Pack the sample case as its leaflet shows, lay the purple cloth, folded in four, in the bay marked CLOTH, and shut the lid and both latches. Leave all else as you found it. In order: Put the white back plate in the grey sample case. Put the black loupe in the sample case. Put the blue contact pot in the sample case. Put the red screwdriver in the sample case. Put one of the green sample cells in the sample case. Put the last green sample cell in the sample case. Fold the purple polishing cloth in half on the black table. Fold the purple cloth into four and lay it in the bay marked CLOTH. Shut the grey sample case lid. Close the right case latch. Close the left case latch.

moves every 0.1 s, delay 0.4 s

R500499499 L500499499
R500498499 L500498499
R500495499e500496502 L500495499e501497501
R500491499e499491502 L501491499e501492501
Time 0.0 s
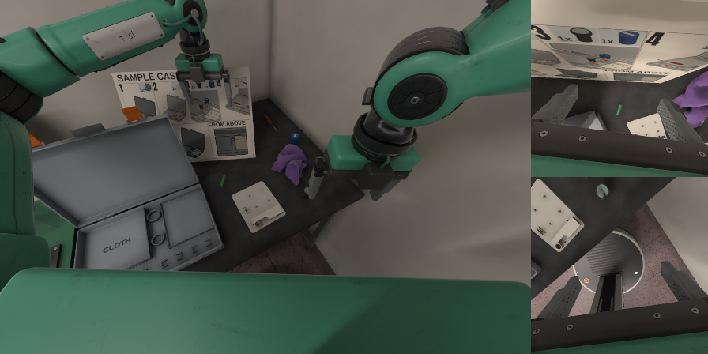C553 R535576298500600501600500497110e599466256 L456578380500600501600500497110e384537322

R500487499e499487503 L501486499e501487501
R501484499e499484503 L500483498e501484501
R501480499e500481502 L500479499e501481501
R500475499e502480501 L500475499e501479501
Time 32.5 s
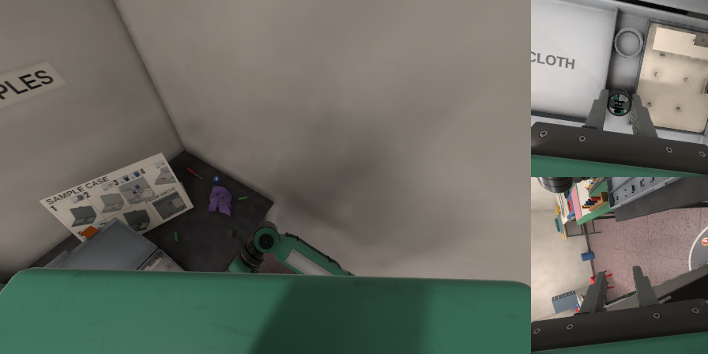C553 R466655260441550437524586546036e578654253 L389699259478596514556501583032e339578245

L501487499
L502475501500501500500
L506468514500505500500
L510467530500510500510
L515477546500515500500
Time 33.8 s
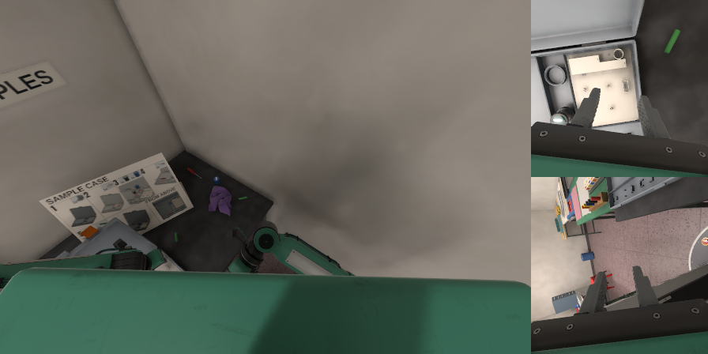C553 R466655260441550437524586546036e578654253 L399684290485597520581501558052e339576249

L521499562501521499500
L521499562501520500500
L521499561501520500500e520512539
L521500561500521500500
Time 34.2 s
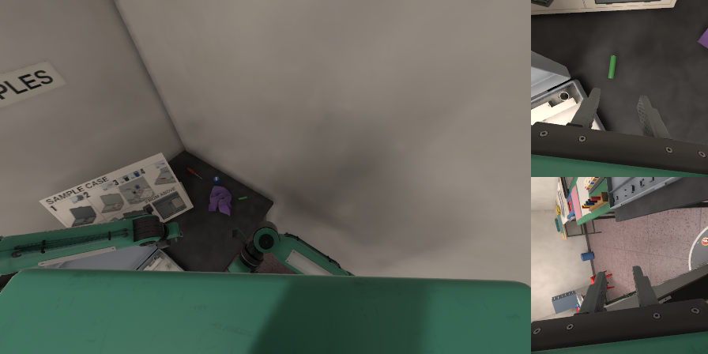C553 R466655260441550437524586546036e577654253 L407683316491597524595501532052e343584261

L521501562500521500500
L521503561500521500500
L521502562501521500500
L520503560501520500500
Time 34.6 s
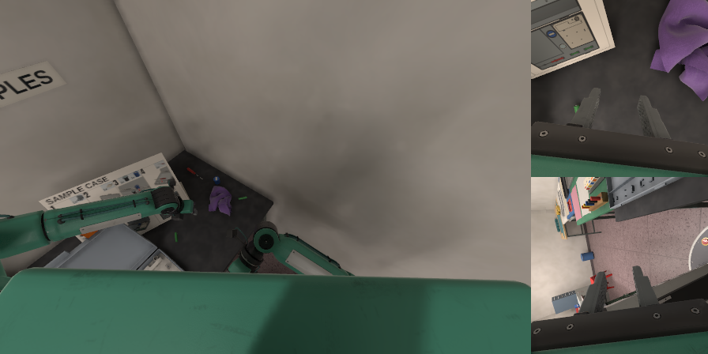C553 R466655260441550437524586546036e578654253 L416683343499597526600500503052e350591276

L521503560501520500500e539507541
L519505557501519500500e541506539
L517507551501517501500e542507535
L511514532501511501500
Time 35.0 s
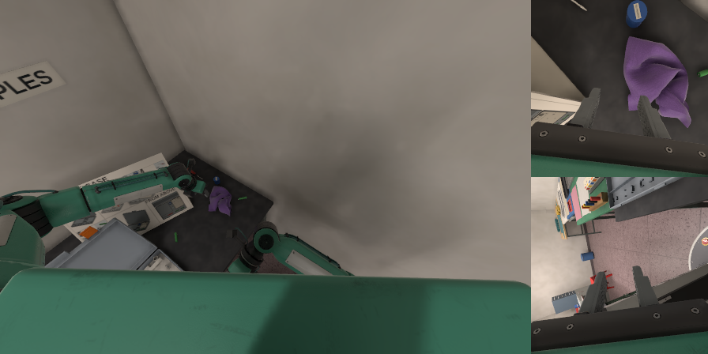C553 R466655259441550437524586546036e577654252 L424685369507597524596500473052e361595292

L505517513501506500500
L500513501
hold
hold
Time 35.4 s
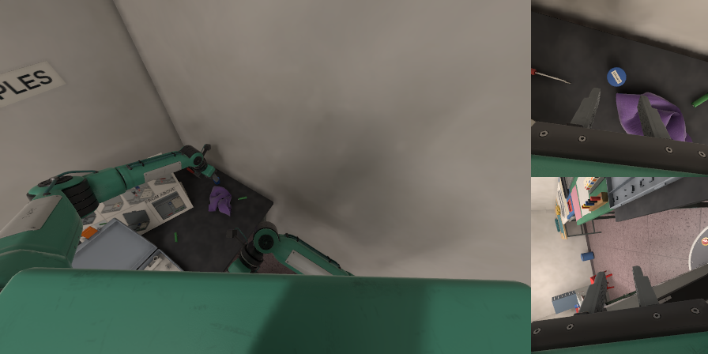C553 R466655259441550437524586546036e577654252 L432687393514597522586500448052e378598308

hold
hold
L501499499
L501503500
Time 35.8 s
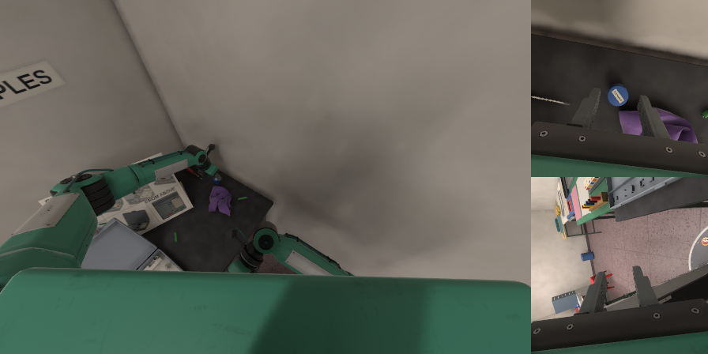C553 R466654259441550437524586546036e577654252 L433692397515596522583500444052e383601310

L500511502
L500516502
L501517501
L501512500
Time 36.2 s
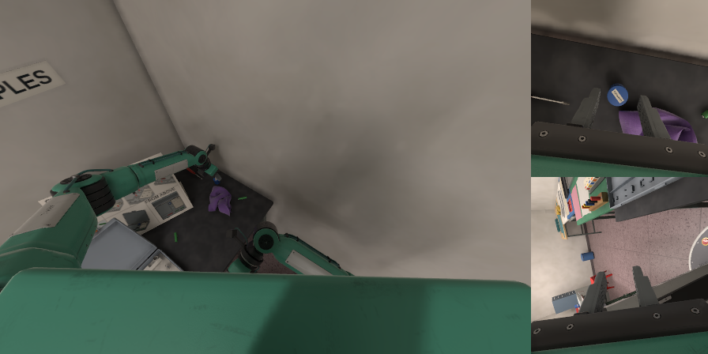C553 R466654259441550437524586546036e577654252 L433692396515596522583500444052e383601310

L501505498
L500500499
hold
L500498499500500501460
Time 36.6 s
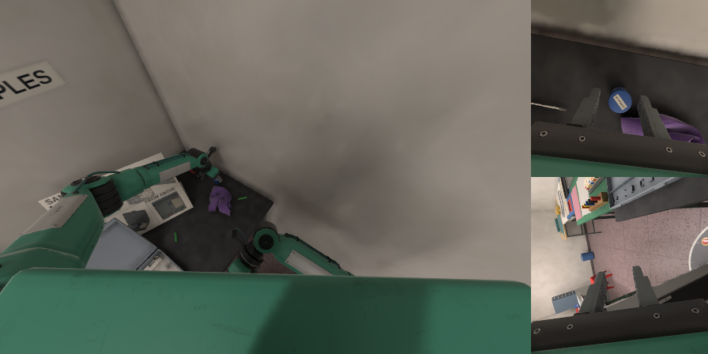C553 R466654259441550437524586546036e577654252 L433698398515597522583500444052e387604310

L501498499500500501460
L501498499500500500460
L501499499500500500490
L501499499500500500490
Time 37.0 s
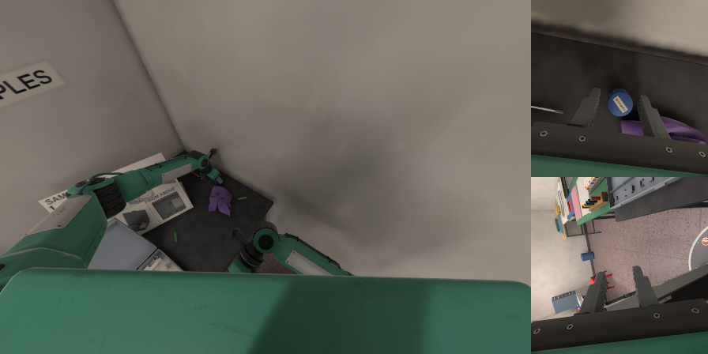C553 R466654259441550437524586546036e577654252 L433700398515596522583500444052e387605310

L501499499500500500490
hold
hold
hold
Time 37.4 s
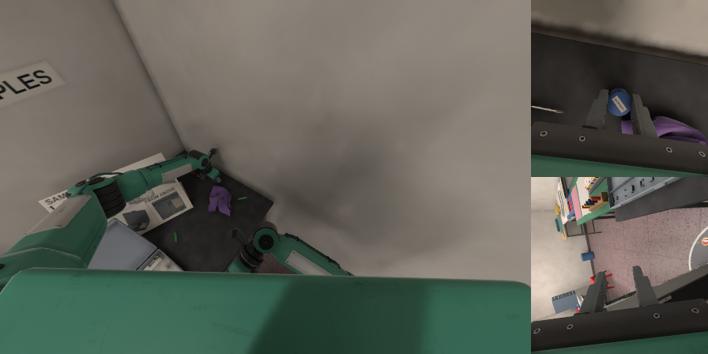C553 R466654259441550437524586546036e577654252 L433700398514597521583500444030e387605311

hold
L501486499
L501472499
L502456498500499500500e483478501
L506449492500497500500e480475500
L508458474500491500500
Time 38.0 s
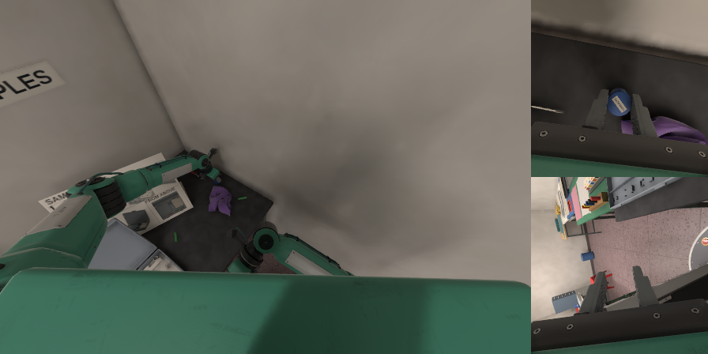C553 R466654259441550437524586546036e577654252 L433700397514597521583500444030e388605311

L508478453500485500500
L503491439500481500500
L497497434499480500500
L493501432499480500500e472500468
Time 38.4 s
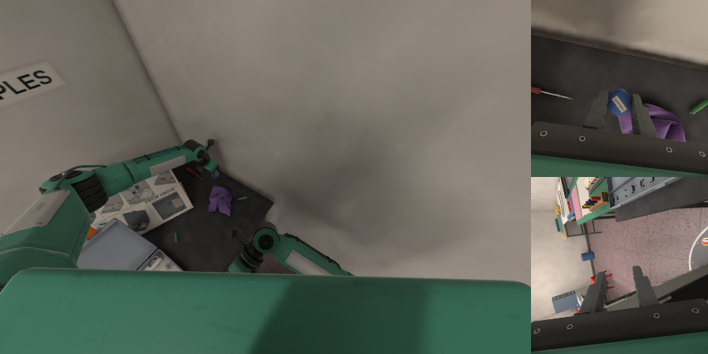C553 R466655259441550437524586546036e577654252 L434682396514596523585501447030e380597310

L492502434499480500500e474499468
L489503433500480500500e476499467
L486503434500479500500e476498465
L481503436500479500500e478496465
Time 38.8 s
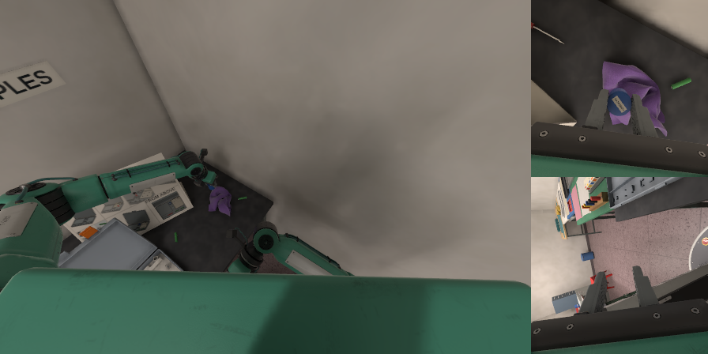C553 R466655259441550437524586546036e577654252 L434678371507596525596500471030e367595299

L477503437499479500500
L472503439499480500500
L468503441500480500500
L465504443500480500500
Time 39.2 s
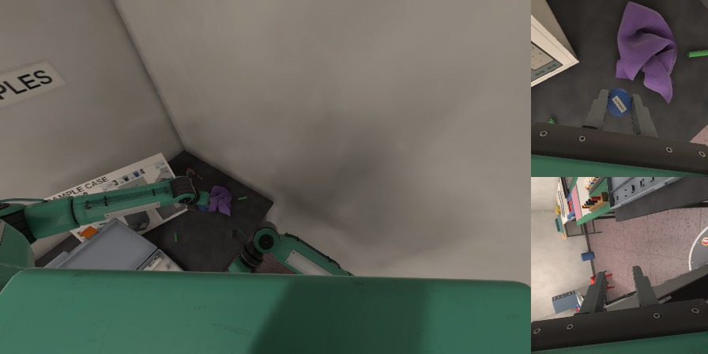C553 R466655259441550437524586546036e577654252 L429680344500596527600500500030e356594285

L462504445500480501500
L460504447499480501500
L457504449500480500500
L456504450500481500500
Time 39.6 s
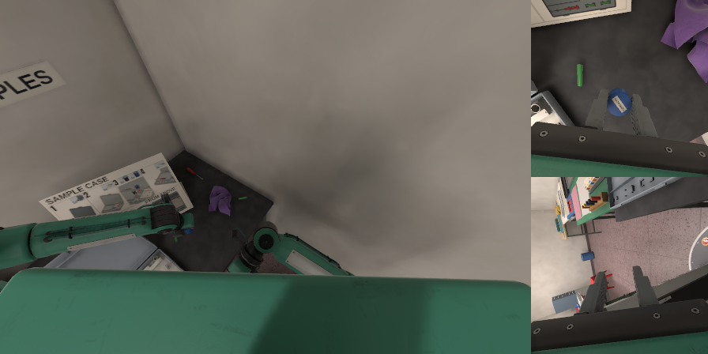C553 R466655260441550437524586546036e577654253 L416682320493596525596500529030e347590269

L455504449500480500500
L457504450500480500500
L457504450499481501500
L461506455499483501500
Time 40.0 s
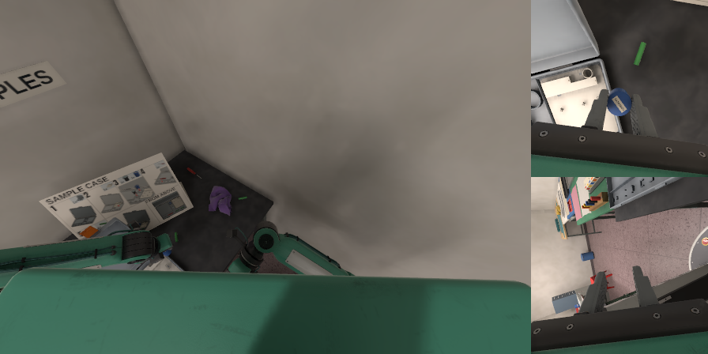C553 R466655260441550437524586546036e578654253 L398684298486597522583500555030e340579253

L467509463500485501500
L480515477500491500500
L492519489500496500500
L499513497
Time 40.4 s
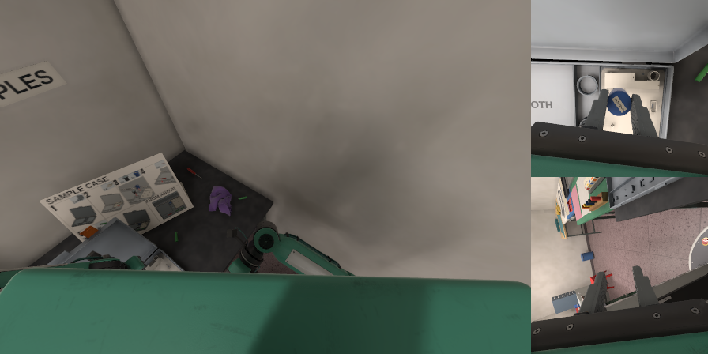C553 R466655260441550437524586546036e578654253 L380686278480597517565500576030e337564244

hold
hold
hold
L501499499
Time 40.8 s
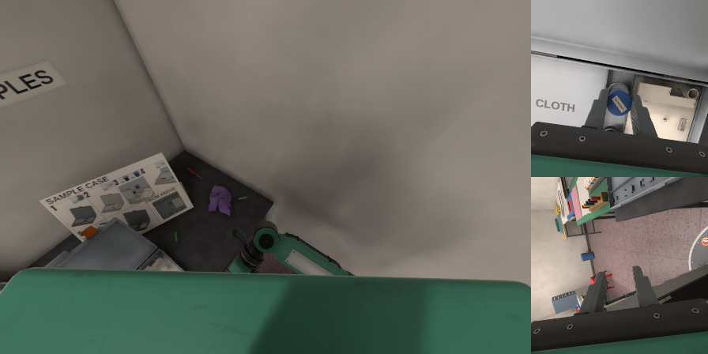C553 R466655260441550437524586546036e578654253 L373693270479597514556500583030e337562242

L500500499500500499500
L500501499497500495500
L499503499494500491500
L499504500492500489500
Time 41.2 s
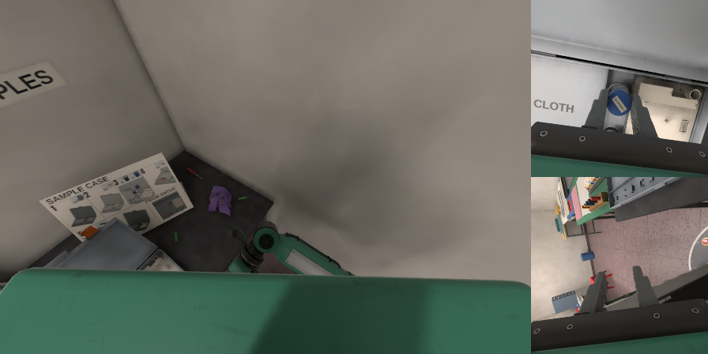C553 R466655260441550437524586546036e578654253 L373693270478597514556500583030e336563242

L499504501492500489500
L500505501495500492500
L500505500499500497500
L500504500501500501500
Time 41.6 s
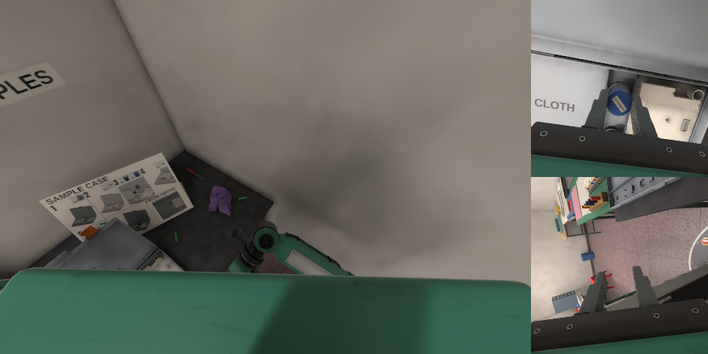C553 R466655260441550437524586546036e578654253 L372695270487599509556500583030e336561242

L499502500503500504500
L500502499505500509500
L501502498508500512500
L502504498507500511500
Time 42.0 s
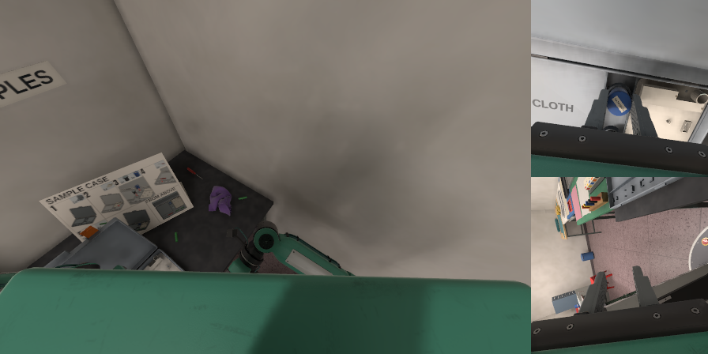C553 R466655260441550437524586546036e578654253 L372697270496600503556500583030e337561242

L503504498505500507500
L503503498
L502501498501500501500
hold
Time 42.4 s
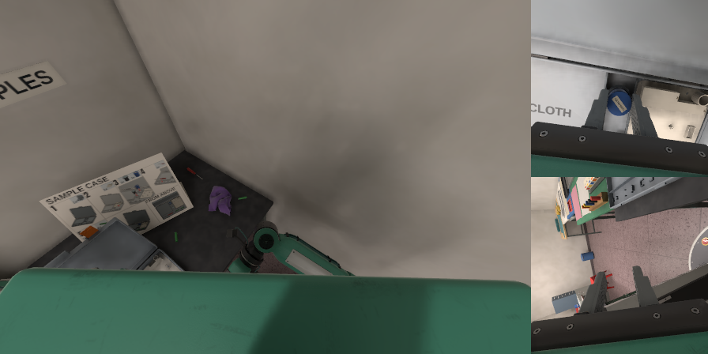C553 R466655260441550437524586546036e577654253 L372698270483598511556500583030e336565243

hold
L502501498499500499512
hold
L501500499
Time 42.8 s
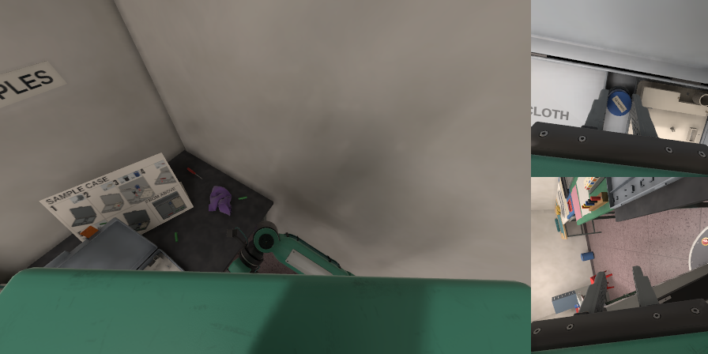C553 R466655260441550437524586546036e577654253 L372699270478596515556500583030e337568244

hold
L501497500
L501487499
L503476501
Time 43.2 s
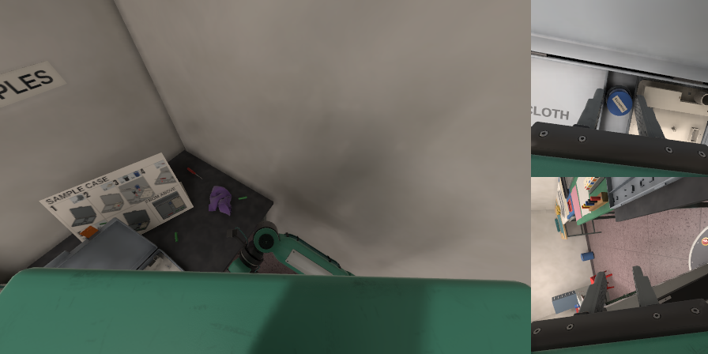C553 R466655260441550437524586546036e578654253 L373700270478597514556501583042e337569244

L511468509501500501500
L521468521
L532478533501501502500
L540490541501501502487
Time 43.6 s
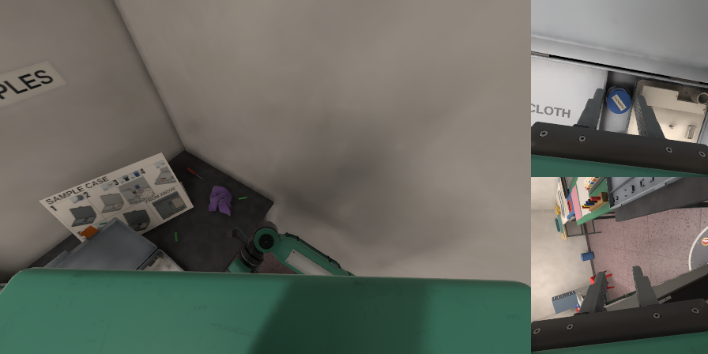C553 R466655260441550437524586546036e578654253 L373696270479597514556500583042e337567243

L545497546502501502500e508544527
L545497546502501502500
L545496547502501503500
L544497544502501503500
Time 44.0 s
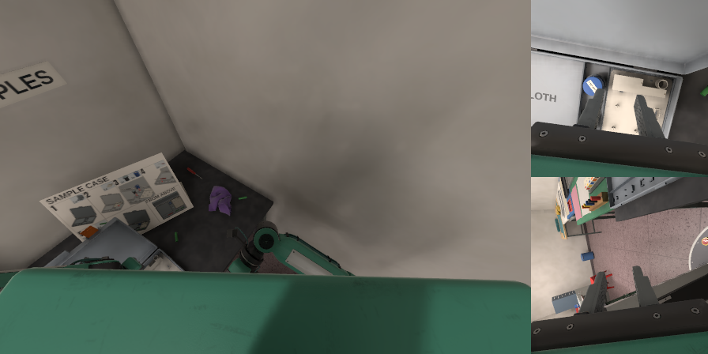C553 R466655260441550437524586546036e578654253 L382686280477596515556501583040e336564244

L544497547502501502500
L542497548502501502500
L539497550502501502500e529532541
L535497553502501502500e531526542
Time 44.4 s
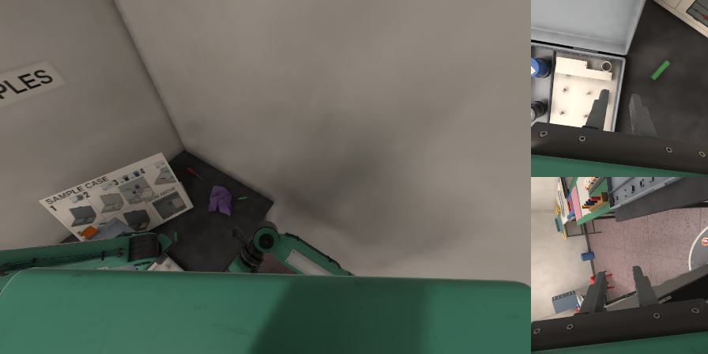C553 R466654260441550437524586546036e578654253 L401684300474595518557500582029e341582255

L529498556502501502500e530520539
L525499558503501502500e531517537
L518499561503501502500e529511535
L512499561503501502500
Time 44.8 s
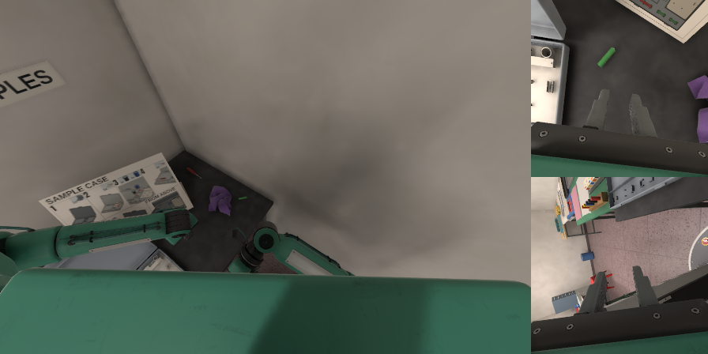C553 R466654260441550437524586546036e577654253 L417684321471594520558500581029e352599272

L506499563503501502500
L501500562503501502500
L495501562503501502500e523499526
L491502563504501502500e523496526
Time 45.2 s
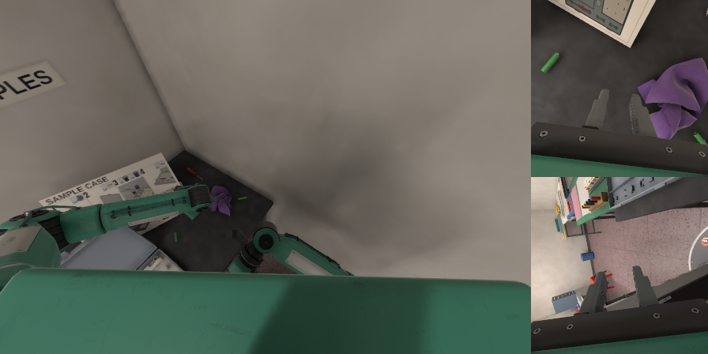C553 R466655260441550437524586546036e577654252 L426684345469592523559500581029e364606287

L486503562e523496524
L481504560503501501500e523498521
L473506557503502501500e521498518
L466508552504502500500e518498515
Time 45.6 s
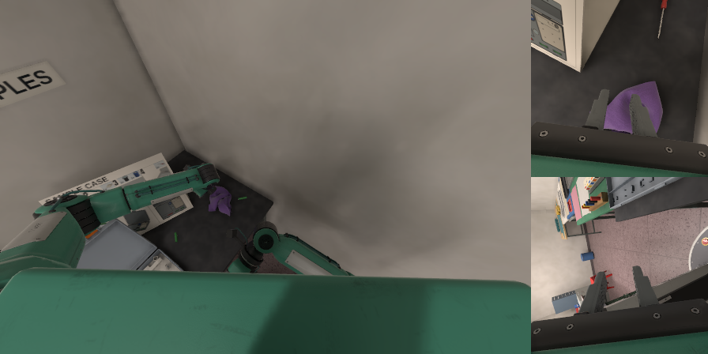C553 R466655259441550437524586546036e577654252 L426684372466590527560499580029e375608298

L458510545e515498511
L452512538503501499500e513500509
L450512531503502499500e513501508
L454511526503502499500e515501508
